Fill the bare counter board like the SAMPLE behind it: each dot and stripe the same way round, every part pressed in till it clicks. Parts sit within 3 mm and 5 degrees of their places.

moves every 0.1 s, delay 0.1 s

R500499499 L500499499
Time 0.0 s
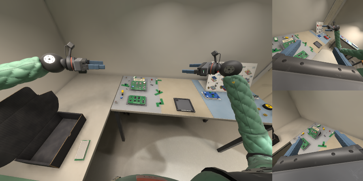C542 R589577398434534567572501570110e659641272 L456557371592520534538476411110e311554268

R500497499 L500497498
R500493498e499494503 L500493498e501496504
R500486498e499487503 L500486499e501489504
R500480498e499481503 L500480499e502483505
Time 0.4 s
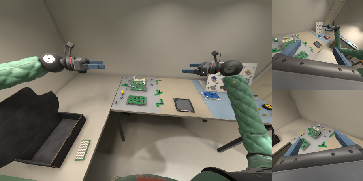C542 R589577398434534567572501570110e659642272 L456557371592520534538476411110e311554268

R500476498e500478505 L500476498e501481505
R500473499e501476506 L500473498e501479505
R500473499e501476506 L500474498e502479505
R500476499e500477505 L500476499e502480505
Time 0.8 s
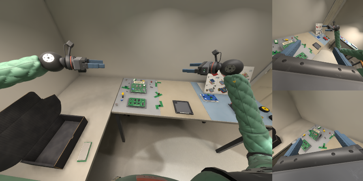C542 R589575398434534567572501570110e660640273 L456555370592520534538476411110e311553268

R499478499e499479503 L500478499e501481505
R499479499e499479503 L500479499e501481504
R500478498e499479503 L500478498e501481504
R500477498e499478503 L500477498e501481504
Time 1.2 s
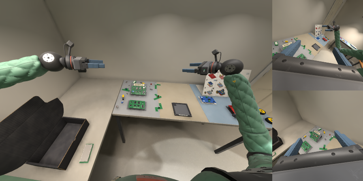C542 R589575398434534567572501570110e660640273 L456555370592520534538476411110e311553268

R500477498e499478503 L500477498e501481504
R500477499e499478504 L500478499e501481505
R500477499e499478504 L499477499e502480505
R500476499e499477504 L500476499e501479505
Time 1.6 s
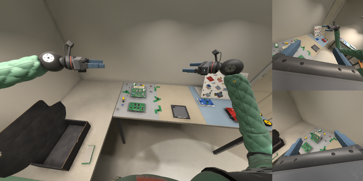C542 R589576398434534567572501570110e659641273 L456556370592520534538476411110e311554268

R500476498e499477504 L500476498e501479505
R500477498e499478504 L500477498e502480505
R500477498e499478504 L500477498e501481504
R500478498e499478504 L500478498e502481505
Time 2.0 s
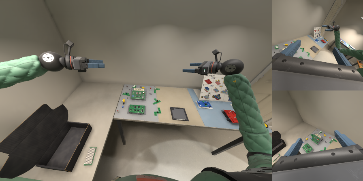C542 R589575398434534567572501570110e659641273 L456556370592520534538476411110e311554268

R500480499e498479503 L500480499e502482505
R500485499e497482501 L500485499e502484505
R499491499e498489501 L500491499e501491505
Re499496503
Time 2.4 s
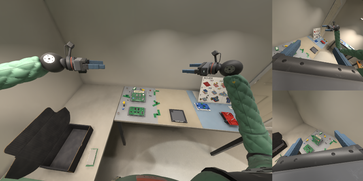C541 R589577398434534567572501570110e659641272 L456558370592520534538476411110e311554268

hold
hold
hold
hold
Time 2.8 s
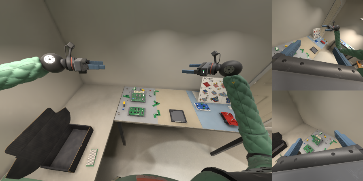C542 R589577398434534567572501570110e659641272 L456557370592520534538475411110e311554268

B501498499
B503492497
B506484494
R504500500 B509475491
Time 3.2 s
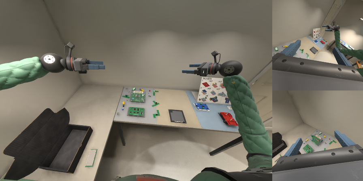C541 R590577398434534567572500570110e660641273 L457557371592520534538476411110e312554268

B513466488
L506499500 B516459484
B518452482
B519448480
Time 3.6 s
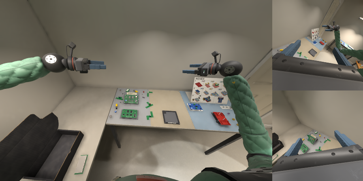C542 R590578399434534567572501570110e660641272 L457558371592520534538475411110e312553269

B520444479
B521442478
B521441478
B521441478
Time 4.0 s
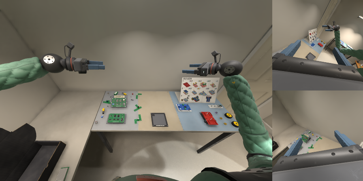C542 R589577398434534567572501570110e656641272 L456557370592520534538476411110e308554265

B520444479
B520448480
B518453482
B515459484
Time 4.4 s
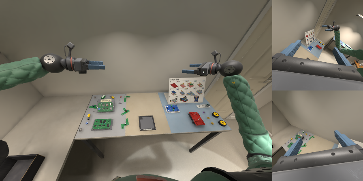C542 R589578398434534567572501570110e655641271 L456557370592520534538476411110e307554264

B512466487
B509476491
B506485494
hold
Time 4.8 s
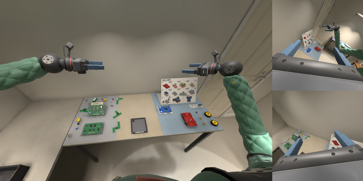C542 R588577397434534567572501570110e657641271 L455557369592520534538476411110e308554265

hold
hold
hold
hold
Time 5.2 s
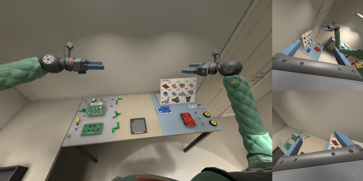C541 R589577398434534567572501570110e660641272 L456557370592520534538476411110e312554268

hold
hold
hold
L499498498
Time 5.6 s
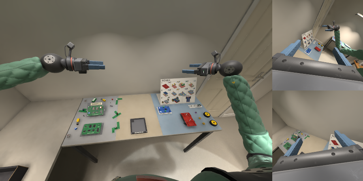C542 R589577398434534567572501570110e659641272 L456557370592520534538476411110e311554268

hold
hold
hold
L500501499501500501500
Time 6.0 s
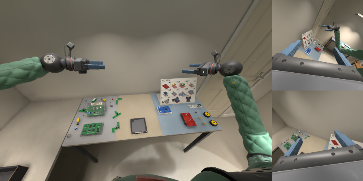C542 R589577398434534567572501570110e659641272 L456557370592520534538476411110e311554268

L500503499503501502500
L500506498505501503500
L499509498507502505500
L498512499509502507500
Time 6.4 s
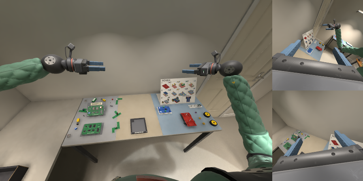C542 R589577398434534567572501570110e659641272 L456560370592522534538483409110e311554268

L497515499510503508500
L497519499512503509500
L497522499514504510500
L496525499516505512500
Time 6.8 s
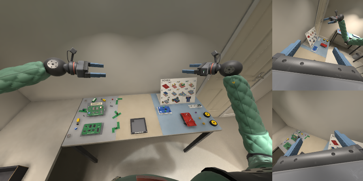C542 R589577398434534567572501570110e659641272 L455568371590528534534504406110e311556268

L495527499517506514500
L494530499519507515500
L494533499520508516500
L492536498522509518500
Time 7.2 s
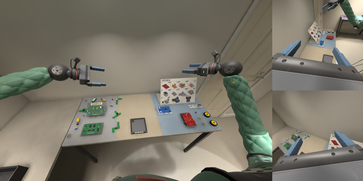C542 R589577398434534567572501570110e659641272 L452583371586539534518539410110e311559267

L491538498523510519500
L490539498523512520500
L489541498523513521500
L488542498525514522500
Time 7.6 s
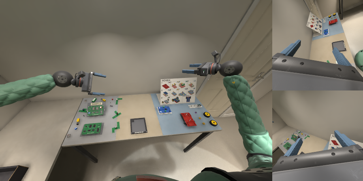C542 R589577398434534567572501570110e659641272 L448600370579551535487568428110e311563267

L486544497525516523500
L485546496525518525500
L484545496525519525500e502513502
L483545496525520526500e502516501
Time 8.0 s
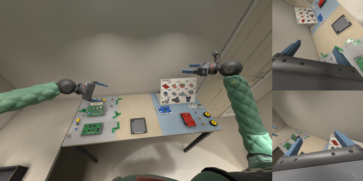C542 R589577398434534567572501570110e659641272 L442617370569562536451577460110e311567266

L481545495524522527500e501514500
L480544495524523528500e501513500
L479544494524524529500e502513500
L478544494523525529500e502514499
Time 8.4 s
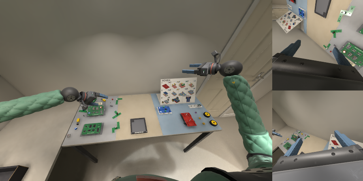C542 R589577398434534567572501570110e659641272 L434637368554574540418557507110e311572264

L478541494521527529500e502512500
L478540493520527530500e503513501
L477539493519528531500e502514499
L477535493518528531500e502514498
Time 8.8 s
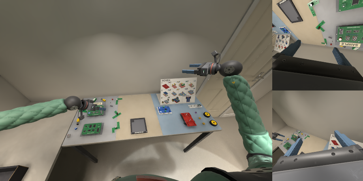C542 R589577398434534567572501570110e659641272 L425654366538581545415511552110e311577262

L477533493517528531500e502513498
L479531492516529531500e502513498
L479528492514528531500e502512498
L480526491513528532500e502512498
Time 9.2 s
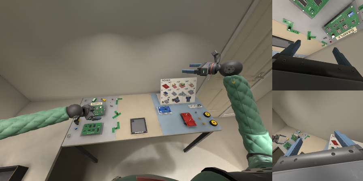C541 R589577398434534567572501570110e659641272 L416667363521583552449464578110e312581259

L481523492512527531500e502512497
L483521492511526530500e502512497
L484518492510525530500e502511497
L485516492509525530500e502511497
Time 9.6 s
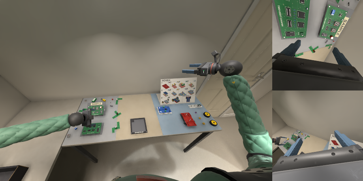C541 R589577398434534567572501570110e659641272 L408677360506580560503440580110e312586256

L486513492508524529500e503511497
L487513491507522528500e502510497
L489510491507521527500e502509497
L491508492506520526500e502508498
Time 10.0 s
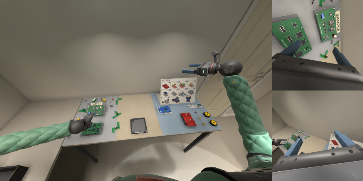C541 R589577398434534567572501570110e659641272 L403682358496573568552443564110e312589254

L492507492505518525500e502509497
L493505492505517523500e502507497
L495504492504515521500e502507498
L495503493504514520500e502507498
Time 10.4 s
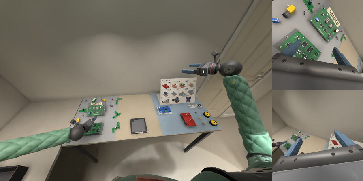C541 R589577398434534567572501570110e659641272 L400685355490566575582463543110e313591251

L497503493504513519500e502507498
L497501493504511517500e502506498
L498501493503510515500e502505499
L498501494502508513500e501505499
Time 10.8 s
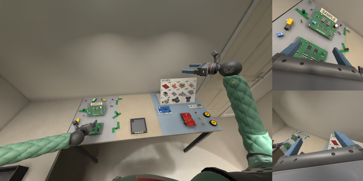C541 R589577398434534567572501570110e659641272 L399687352488559580595484527110e313593249

L499499496502507511500
L499499496502505509500
L500500496502504507500
L500500496501503505500
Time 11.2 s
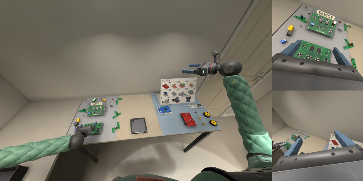C541 R589577398434534567572501570110e659641273 L399687351486555582598497519110e313594249

L500499497501502503500
hold
L500499499500500501500
hold
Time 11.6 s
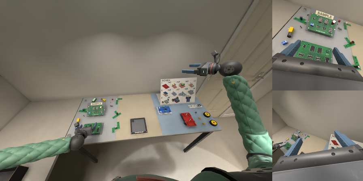C541 R589577398434534567572501570110e659641273 L398687350486554583599500517110e313594249

L500499500500500500500
L500498500500500500460
L503491505500501500460
L507483513500502500460
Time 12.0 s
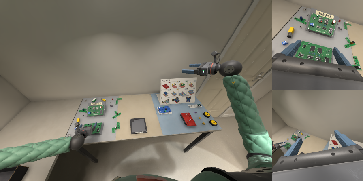C541 R589577398434534567572501570110e659641273 L399686351486555583599500516097e313594249

L513481528498505499460
L519484540497507499477
L523488549495509499500
L524493550492509500500
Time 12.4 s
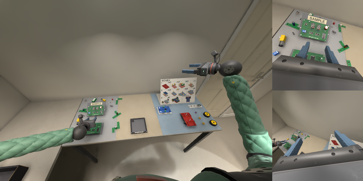C541 R589577399434534567572501570110e659641273 L406680367494558581600500507052e315594258

L524495551489509500500
L524497548486509500500
L522498544484509500500
L520499541483508501500
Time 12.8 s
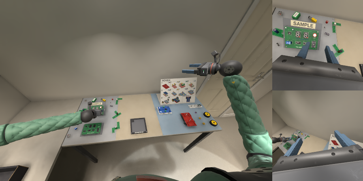C542 R589577398434534567572501570110e659641272 L416679387504573569600500494052e321593277

L518500536482507502500
L517501535481506502500e526483558
L515502531480505502500
L514501529481505503500
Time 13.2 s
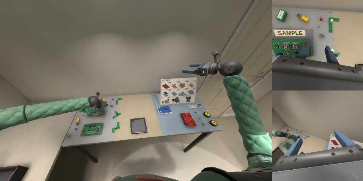C542 R589577398434534567572501570110e659641272 L422681402507588547599500485052e330586298

L513502526481505503500
L512504524482505503500
L510506521484504503500
L508508515487503503500
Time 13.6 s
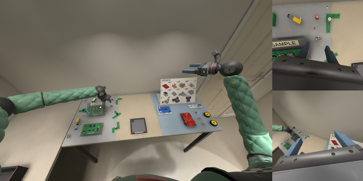C542 R589577397434534567572501570110e659641271 L428683413505597523598500478052e342583315

L505509509491502502500
L503509505495502501500
L500506501
hold
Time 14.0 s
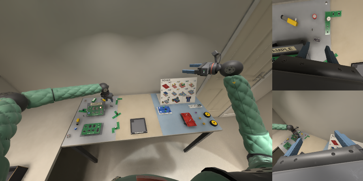C542 R589577397434534567572501570110e659641271 L429686416504599514597500475052e348585320

hold
hold
hold
hold
hold
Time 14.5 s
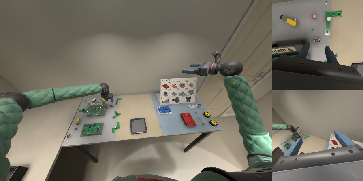C542 R589577397434534567572501570110e659641271 L429687416504599514597500475052e348585321

L499498498
hold
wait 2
L499502499
L499507499
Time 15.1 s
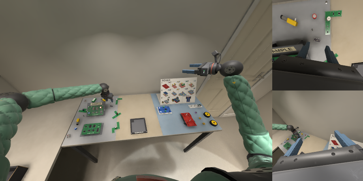C542 R589577397434534567572501570110e659641271 L429687416504599514597500475052e348585321

L499517499
L499525499500499500500
L499526498
L500522498e513511508
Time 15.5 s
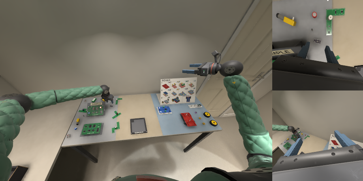C542 R589577397434534567572501570110e659641271 L429696416503599513597500476052e350590321

L500515499e511508507
L499509499
L499504498
hold
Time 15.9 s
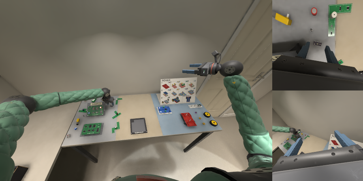C542 R589577397434534567572501570110e659641271 L429701416503599514597500476052e352591322

hold
hold
L500506501500500500494
L500513502500499500500
L500514502
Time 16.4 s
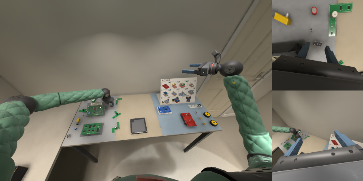C542 R589577397434534567572501570110e659641271 L429703416503599514597500476047e353593322

L500510501
L499505500
L499502498
L499500498
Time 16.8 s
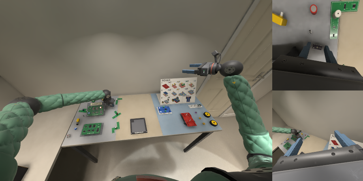C542 R589577397434534567572501570110e659641271 L429708417503599514597500477046e354595322

hold
L499499499500500500460
L499499499500500500460
L499499499500500500460
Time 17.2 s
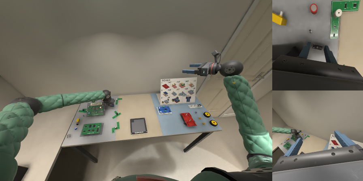C542 R589577397434534567572501570110e659641271 L429708417503599514597500477044e354595323

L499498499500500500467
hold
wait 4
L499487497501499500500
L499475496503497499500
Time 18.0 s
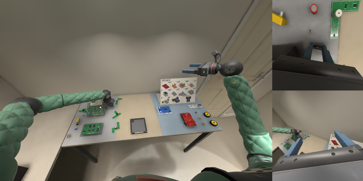C542 R589577397434534567572501570110e659641271 L429707417503599513597500477031e354594322

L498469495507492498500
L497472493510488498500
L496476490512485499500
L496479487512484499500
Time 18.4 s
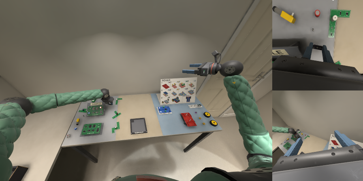C542 R589577397434534567572501570110e659641271 L429696415503597525599500490032e346591316

L496482483511483500500
L494486480509483501500
L493490475507482501500
L492492472505481501500e494505490
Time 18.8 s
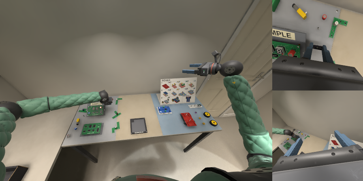C542 R589577397434534567572501570110e659641271 L427689408494592538599500514031e340592309

L493493471503481501500e496505493
L493495471501480500500e498506495
L493498471499480500500
L492498471498480499500
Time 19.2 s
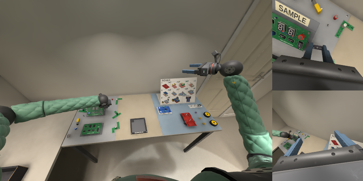C542 R589577398434534567572501570110e659641272 L424687395481591538589500545031e337594305

L492498471498481499500
L492499470498481499500
L493500470498481498500
L493500471497480498500
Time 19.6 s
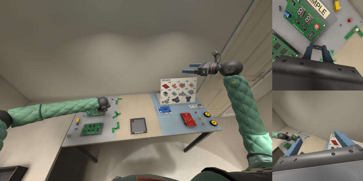C542 R589577398434534567572501570110e659641271 L421687384474592530576500565031e335596300

L493501471497481497500
L493501471497481497500
L492501470497480496500
L493502470497481496500
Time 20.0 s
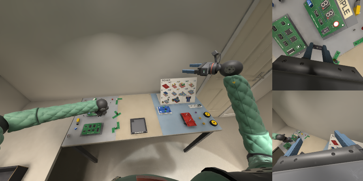C542 R589577398434534567572501570110e659641272 L419688372472594518554500584031e332599295

L493503471498481496500
L493504471498481495500e494503487
L494505471498481494500
L494507473498482494500
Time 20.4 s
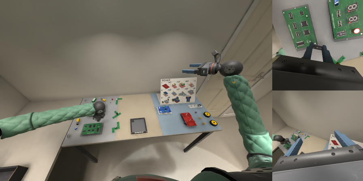C542 R589577398434534567572501570110e659641272 L416690359475597507526500597031e329600288

L494510474499482494500
L495511475499482494500
L495512478500484494500
L496512482500486495500
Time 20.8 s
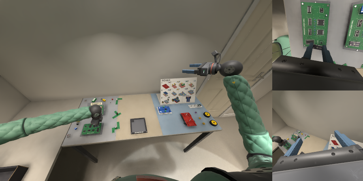C542 R589577398434534567572501570110e659641272 L414694350482598500503500600031e325602280

L496512486500490497500
L498511490500494498500
L499509494
L500506498
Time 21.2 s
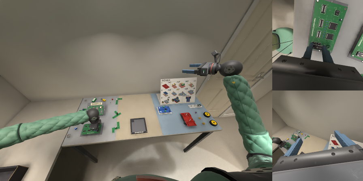C542 R589577398434534567572501570110e659641272 L413699346486599498491500600031e324604276

hold
hold
hold
L500500498
L500501498
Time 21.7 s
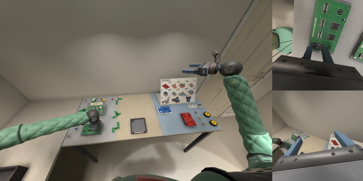C542 R589577398434534567572501570110e659641272 L413700345486599498491500600031e325604276

L500502498
L499503499
L499504499
L500503499
